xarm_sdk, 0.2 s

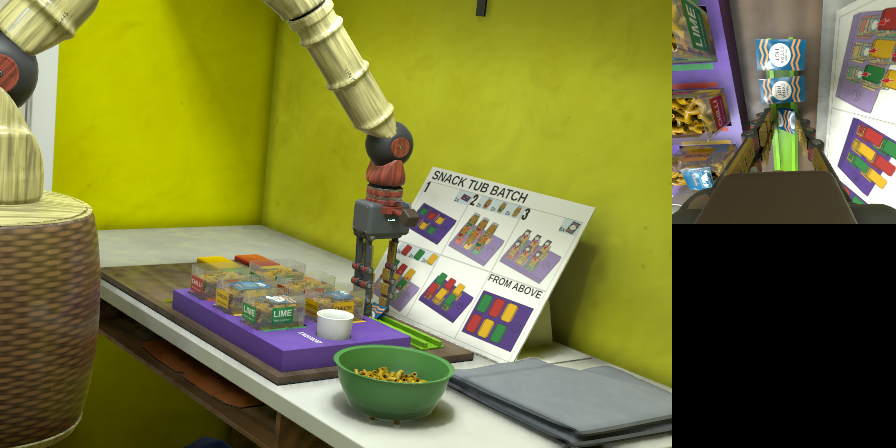R 693 -92 831, 0 0 -100, 100 1 0, 34. Base. Camera -464 -1613 1314, 56 81 -18, 83 -56 9
arm.set_servo_cartesian([692.5, -92.5, 831.2, 179.9, 0.2, 90.5])
arm.set_gripper_position(220)
base.move(0.0, 0.0, 0.0)

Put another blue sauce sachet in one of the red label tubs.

arm.set_servo_cartesian([692.8, -91.8, 833.4, 179.9, 0.1, 90.5])
arm.set_gripper_position(8)
